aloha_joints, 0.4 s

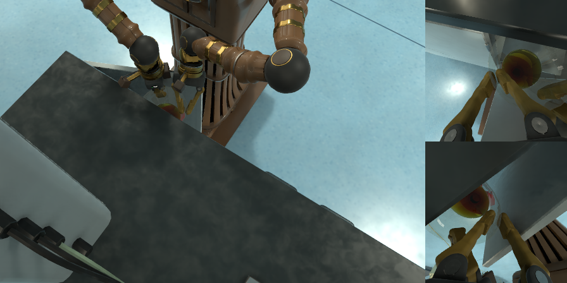R joints 108 -1 60 94 -67 -58 -50, 383 63 332, -8 5 -100, -74 -67 3, 6. L joints 102 31 56 135 51 84 -39, 390 158 327, 50 18 -85, 46 -89 8, 2. Torso joints 271. Camera 769 454 1271, -33 -17 -93, -54 84 4
[1.786, 0.540, 0.984, 2.362, 0.884, 1.464, -0.688, 0.02, 1.883, -0.018, 1.049, 1.633, -1.165, -1.006, -0.866, 0.06, 0.271]

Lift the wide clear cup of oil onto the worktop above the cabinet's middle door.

[1.721, 0.428, 1.063, 2.324, 1.025, 1.650, -0.435, 0.00, 1.858, 0.013, 1.061, 1.635, -1.195, -1.024, -1.105, 0.00, 0.271]
